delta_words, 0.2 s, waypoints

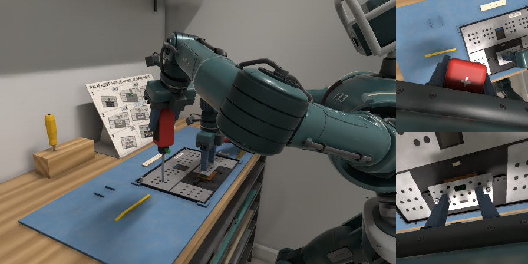R 53 404 842, 0 100 0, 43 0 90, 48. L -80 216 664, -25 90 36, 82 0 57, 42. Base. Camera 458, 2 33 94, 100 -5 0

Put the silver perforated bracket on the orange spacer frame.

R left 1 down 6 away 1 tipaway 0 close 9 L right 1 up 1 tipaway 0 close 10 B500500500
